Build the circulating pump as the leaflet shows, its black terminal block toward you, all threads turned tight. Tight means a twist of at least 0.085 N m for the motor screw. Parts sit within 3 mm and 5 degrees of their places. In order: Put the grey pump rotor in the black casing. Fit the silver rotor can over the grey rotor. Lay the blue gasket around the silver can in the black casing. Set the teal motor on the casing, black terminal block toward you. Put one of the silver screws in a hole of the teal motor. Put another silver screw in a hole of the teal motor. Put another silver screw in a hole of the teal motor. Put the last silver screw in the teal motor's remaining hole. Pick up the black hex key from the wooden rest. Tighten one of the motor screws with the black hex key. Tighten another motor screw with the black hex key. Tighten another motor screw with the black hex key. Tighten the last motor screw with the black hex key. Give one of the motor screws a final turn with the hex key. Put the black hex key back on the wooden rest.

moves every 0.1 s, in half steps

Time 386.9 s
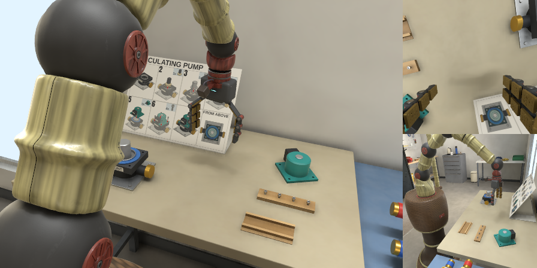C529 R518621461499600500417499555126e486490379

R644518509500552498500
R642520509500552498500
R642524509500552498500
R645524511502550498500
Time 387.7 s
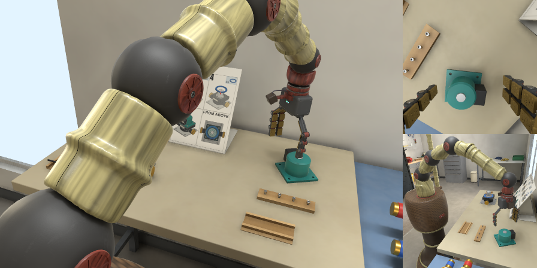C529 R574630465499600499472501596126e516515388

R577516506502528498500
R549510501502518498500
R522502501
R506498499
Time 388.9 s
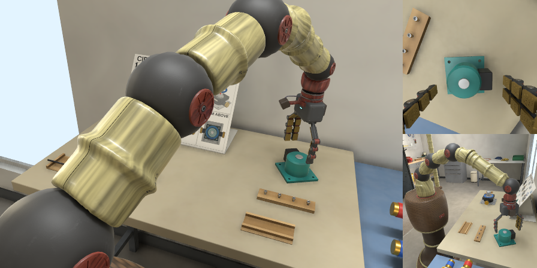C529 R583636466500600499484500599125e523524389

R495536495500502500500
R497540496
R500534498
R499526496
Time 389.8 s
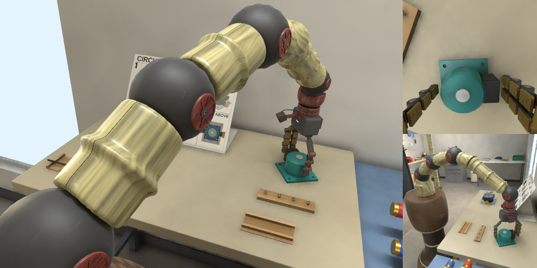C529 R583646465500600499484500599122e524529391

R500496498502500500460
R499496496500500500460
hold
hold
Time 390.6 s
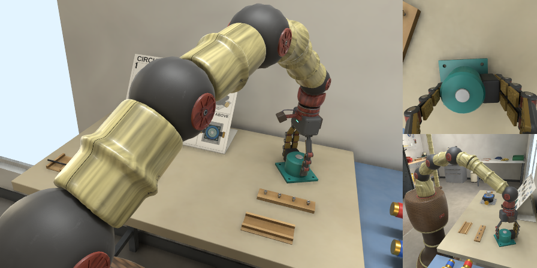C529 R583646465500600500484500599100e524529391

R499496496500500500490
R499496496500500500490
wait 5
R500490498
R500482498
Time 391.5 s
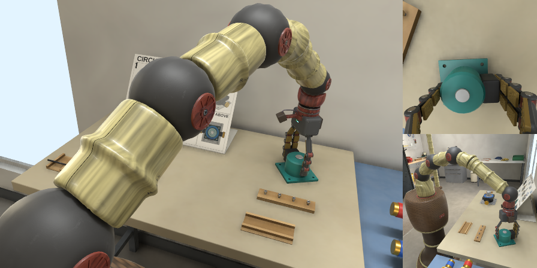C529 R583646465499600500484500599100e524529391

R498466498
R498448498
R488430498502492498500
R473418494502482500500
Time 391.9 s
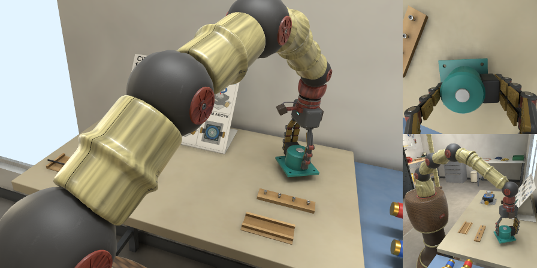C529 R581638465500600500481500598099e522524389

R446420491500468500500
R424428490500456500500
R397442488498442500500
R381446488500432500500
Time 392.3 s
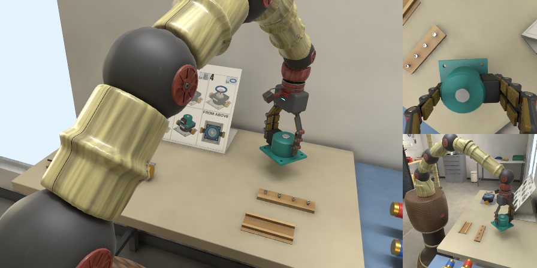C529 R565626464500600500449500586099e513509385

R371454485498428500500
R367458484500428500500
R367462484498428500500
R369462486498428502500
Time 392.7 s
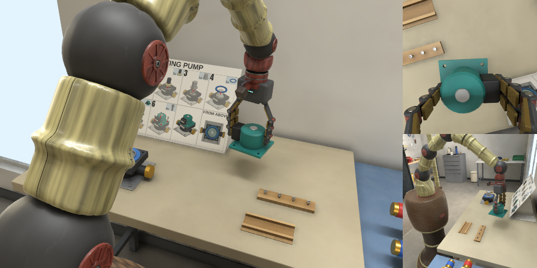C529 R538619461501600500413501550099e498495380

R369466486498428502500
R367466486500430502500
R365468484500430500500
R365468484500428500500
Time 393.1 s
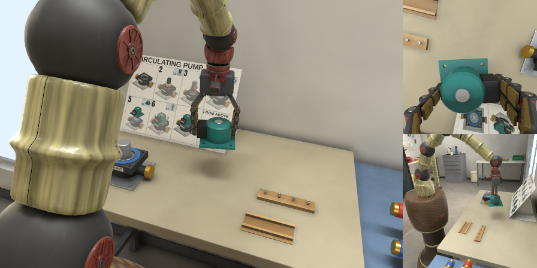C529 R511614459501600500400501502099e484487375

R367470484498426500500
R367472484498428502500
R367476484498428502500
R365476486500428502500
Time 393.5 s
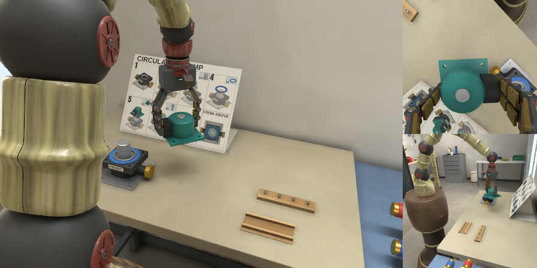C529 R487611457501600499409500458099e471481371

R365480484500428500500
R365482484500430500500
R373492485500432502500
R387502489500438502500
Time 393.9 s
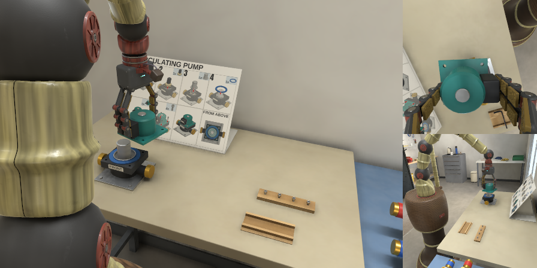C529 R460609454501600500440500420099e460479368

R414512490500452502500
R438516492500466502500
R467514494500480502500
R488508498
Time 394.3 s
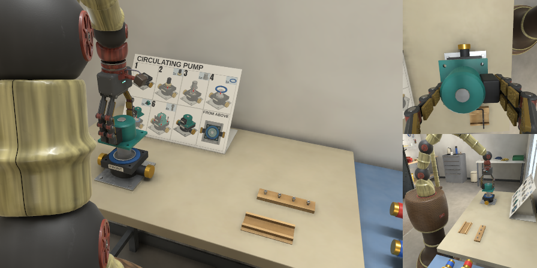C529 R446614453501600500465500406099e454480369

R498498498500498500500
Re497502521
R500490498
hold
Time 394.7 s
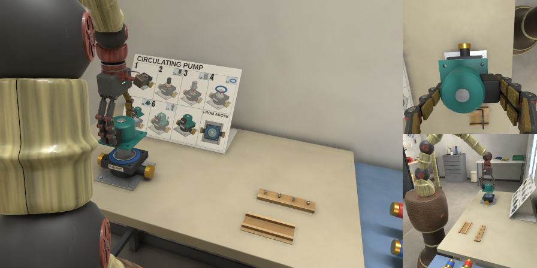C529 R446615453501600499465500406099e454480370

hold
R502496498
R502502498
R502512498
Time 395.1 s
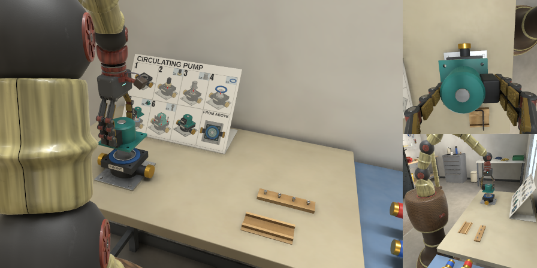C529 R446617453501600499465499406099e454481371

R502520498
R502526498
R501528496
R501526496
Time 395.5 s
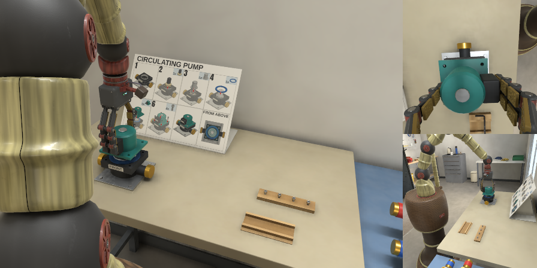C529 R446624453501600499465499406099e454483374

R499524496
R500516498
R500508498
R501502496
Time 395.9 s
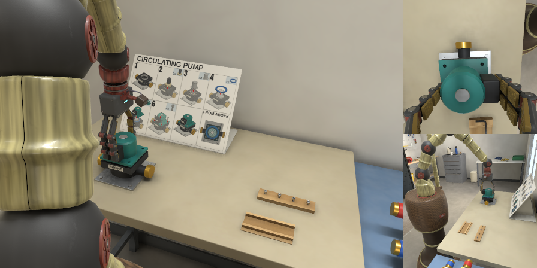C529 R446629453501600499465499406099e453486377

R501498496
hold
hold
R500498498500500500522
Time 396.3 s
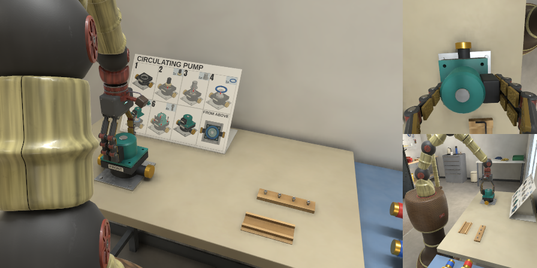C529 R446629453501600499465499406099e453486377

hold
hold
hold
hold
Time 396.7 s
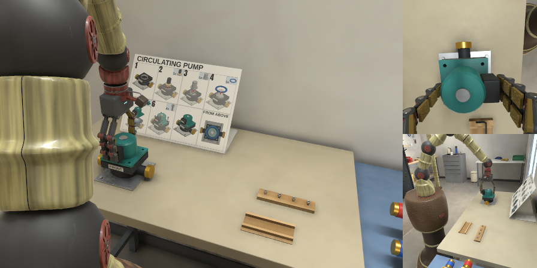C529 R446629454501600499465499406111e453487378

hold
hold
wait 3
R501492496
R501484496
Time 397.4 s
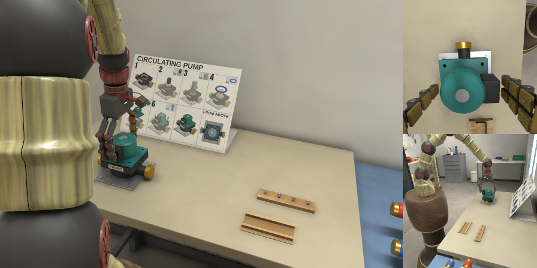C529 R446630453501600499465499406122e453487378

R499472496
R499462496
R501446496500504500500
R510434497500510500460
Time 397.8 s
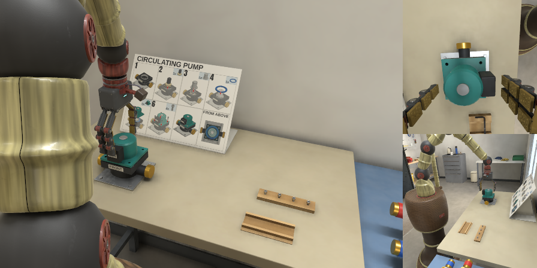C529 R446623453501600499464500407122e454483374

R525426493500520500460
R547430490500528500460
R575442486500538500500
R601460482500546500500
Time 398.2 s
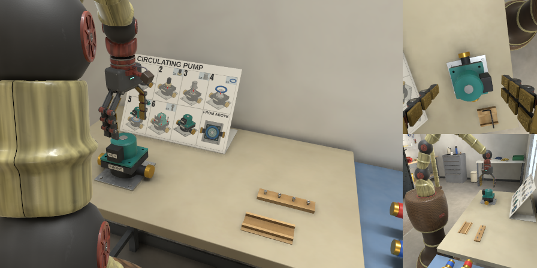C529 R455610452500600500447500415120e458477367

R620484480500550500460
R631502480500550500460
R634518478500548500460
R634524478500550498460
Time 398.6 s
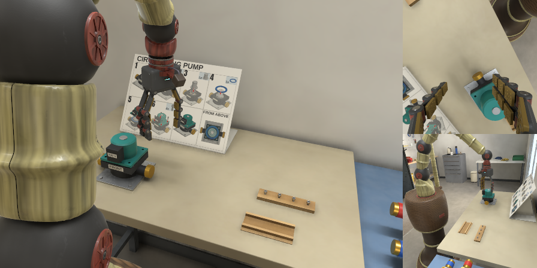C529 R477609449499600500424499435092e468477364

R634528476500550498460
R634528478500550498461
R634530478500550498500
R634532478500550498500
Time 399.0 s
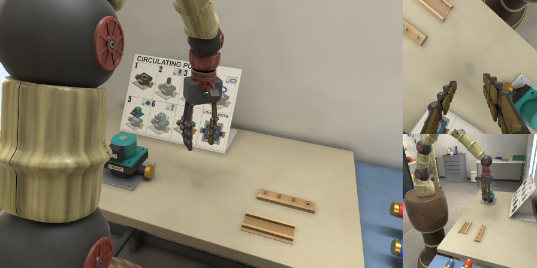C529 R507615444499600500405499469051e480480366

R632534478500550498500
R632534478499550496500
R630538478499550496500
R626540479502548498500
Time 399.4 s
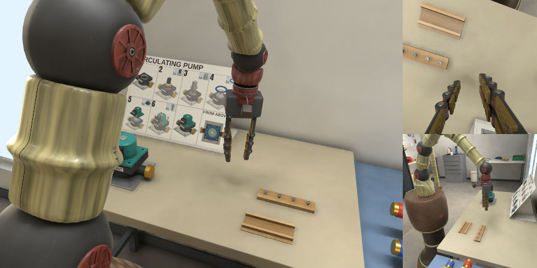C529 R533623439499600499400499504040e494486369

R612542481502544498500
R595538483500538498500
R565532489500528498500
R539522493500518498500
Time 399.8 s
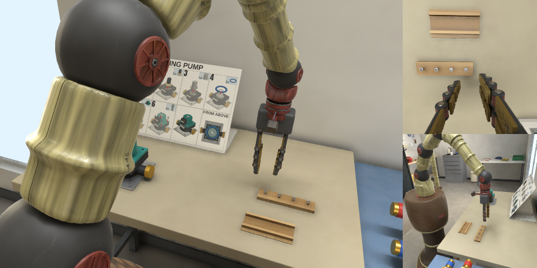C529 R553631436499600499405499531040e505493371

R516512496
R504502497
R500496498502500498500
R500496498
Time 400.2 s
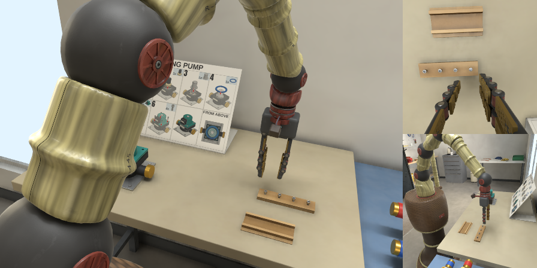C529 R555633436500600500406500534040e507494371

hold
R500500498500500500480
R497504494
R495514491
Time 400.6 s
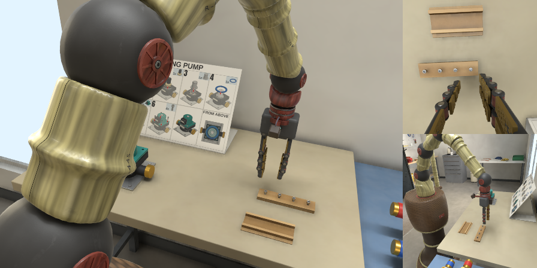C529 R555634436500600500406500534040e507494372

R494522487
R494532485
R494538485
R492536487
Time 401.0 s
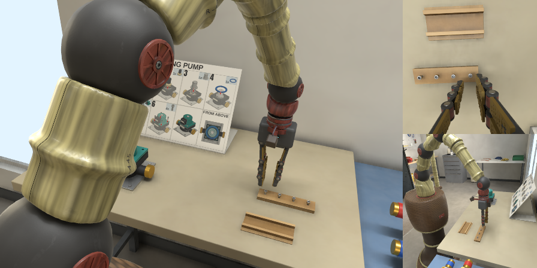C529 R553640433500600500406500534021e508497373

R495530491
R497518494
R499512496
hold
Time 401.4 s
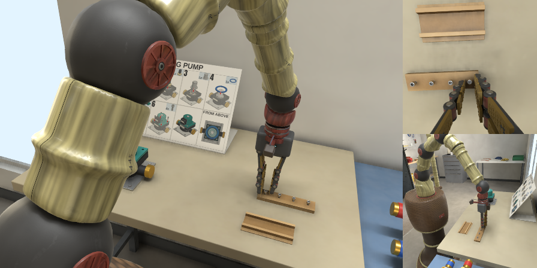C529 R552645433500600500406500534020e509499374

hold
hold
R499496496500500500480
hold
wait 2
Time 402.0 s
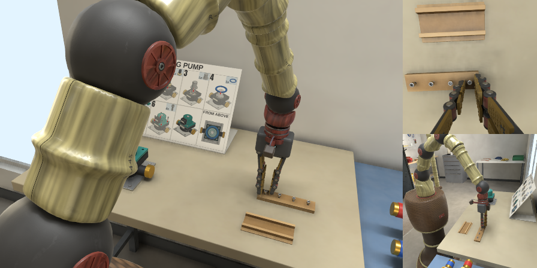C529 R552645432500600500406500534020e509499374

hold
hold
hold
hold
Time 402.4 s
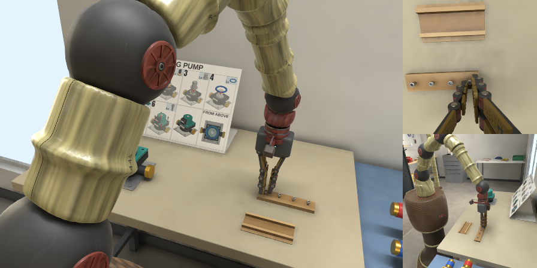C529 R552645432500600500406500534008e509499374

R502498498
hold
hold
R500498498
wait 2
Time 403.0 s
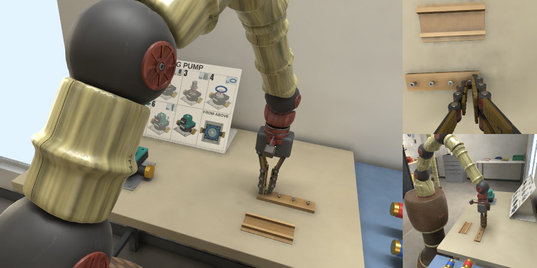C529 R552645432500600499406500534008e509499374

R500494498
R500486498
R500476498
R500466498
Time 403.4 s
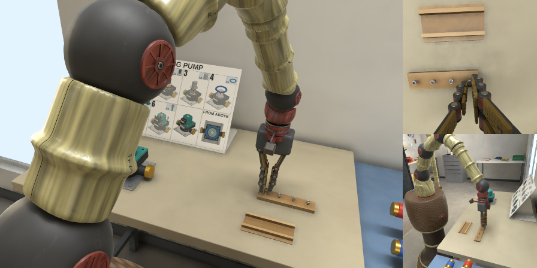C529 R552643432500600500406500534008e508498373

R492456499
R482446502500498500500
R461438509500496500500
R436436519500494500500
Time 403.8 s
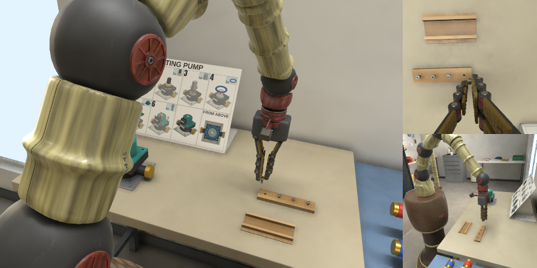C529 R549634434500600500406500533008e504492370

R409434529500492500500
R387436533500492502500
R376440539500490502500
R372446540498490502500
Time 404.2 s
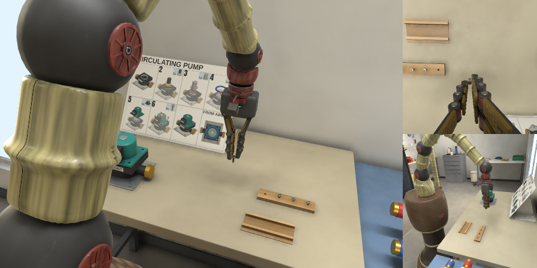C529 R525620442501600500404501527008e490484368

R370452540500490502500
R368456540500490502500
R368458540500490502500
R367460542500490502500
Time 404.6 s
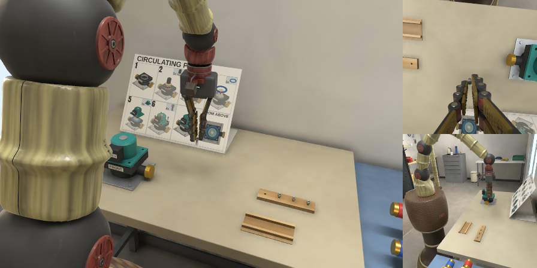C529 R499612451501600500402502520008e477480368

R367464542501490504500
R365470543501488504500
R365476543500488502500
R365482543500490502500
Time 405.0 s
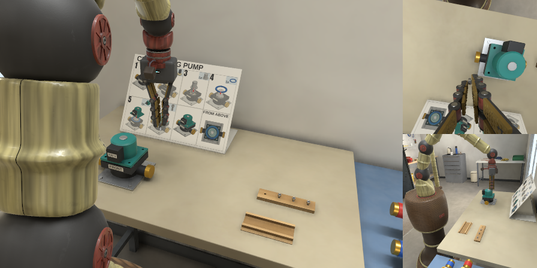C529 R471607460501600500401501512008e466480370

R367496542500490502500
R372512540500490502500
R391534533500490502500
R415548526503492504500
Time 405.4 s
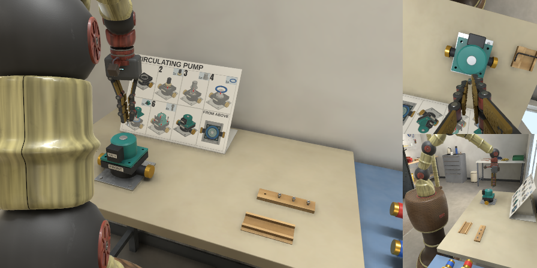C529 R447611468501600499400501506008e455485377

R446562515
R471562508502498502500
R490556501
R498542500
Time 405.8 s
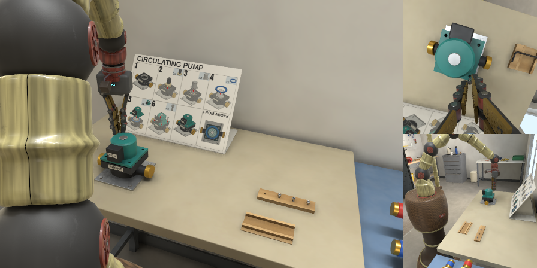C529 R442623471501600500400501504008e451492384

R500528498
R501518496
hold
hold
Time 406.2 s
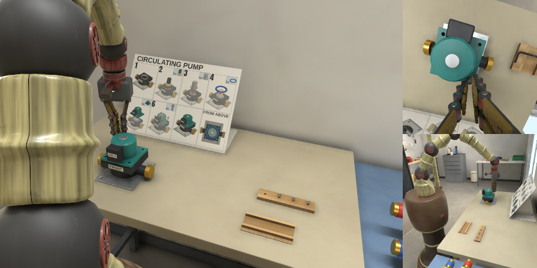C529 R442626470500600500400500504008e451494385

R500496498
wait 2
R500498498
R502500498
R501502496
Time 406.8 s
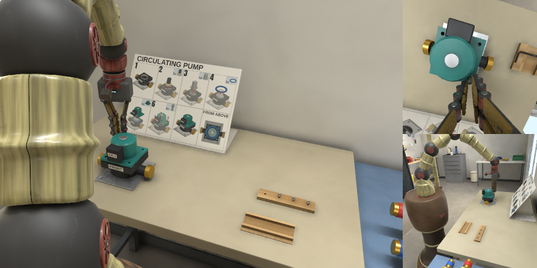C529 R442627471500600500400500504008e451494386

R501504496
R499504496
R500502498
hold
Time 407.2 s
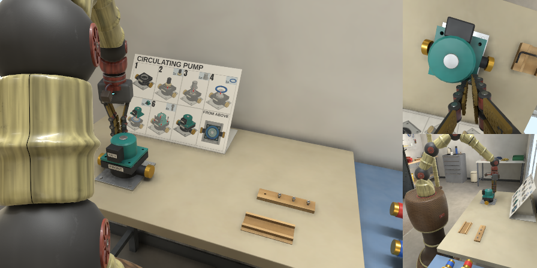C529 R442628471500600500400500504008e451495386

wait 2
R501500496
R499504496
R499506496
R500502498
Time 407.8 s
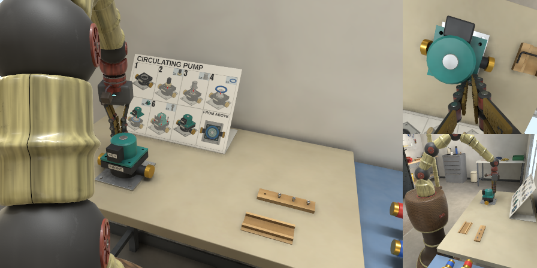C529 R441630470500600500400500504008e451495387

hold
hold
hold
R502496498500498500510
R502496498500498500507
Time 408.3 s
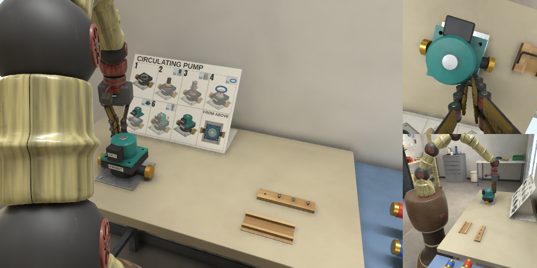C529 R441630470500600500400500504008e451496387

hold
hold
hold
hold
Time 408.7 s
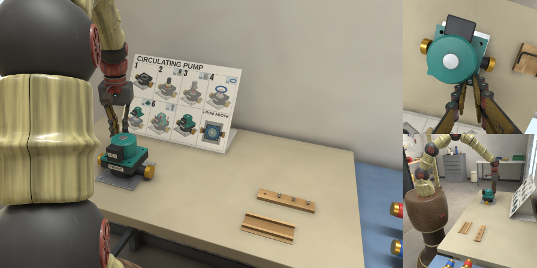C529 R442630471500600500400500503015e451496387

R499496496
hold
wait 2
R500490498
R500482498
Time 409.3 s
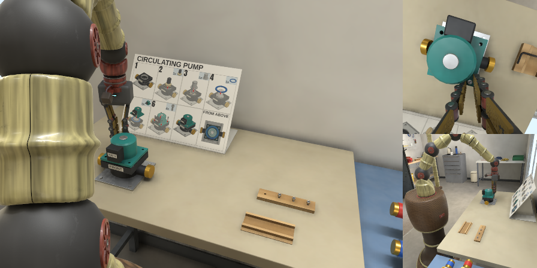C529 R442629471500600500400500503015e451495387

R500470498
R501462496
R503450495
R509442493500502500511
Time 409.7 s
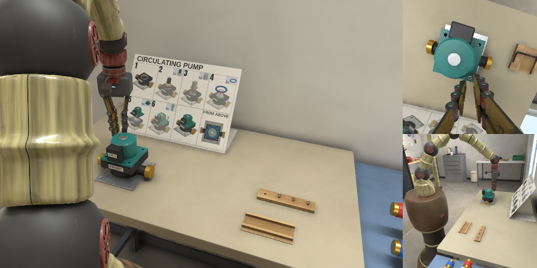C529 R442622470500600500400500503015e451492384

R525436489500504500500
R546436482500504500500
R577446471500506500500
R600460464500508500500
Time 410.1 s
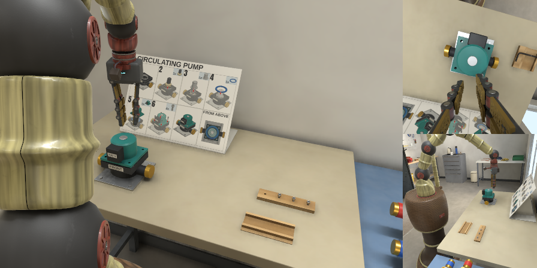C529 R453611466500600500400500507026e456486377

R619480457500510500500
R629498456500510500500
R633514454498510498500
R631520454500508498500
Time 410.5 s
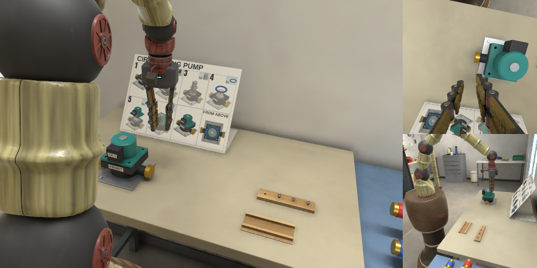C529 R475611459499600500401499513026e467482371

R629524454500508498500
R631526454500510498500
R631530454500510498500
R629534454500510498500
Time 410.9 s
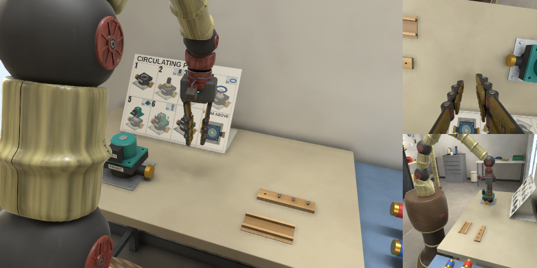C529 R504617449499600500402499520026e478482369

R629536454500510498500
R629536456500510498500
R629538456500508498500
R627540454500508498500
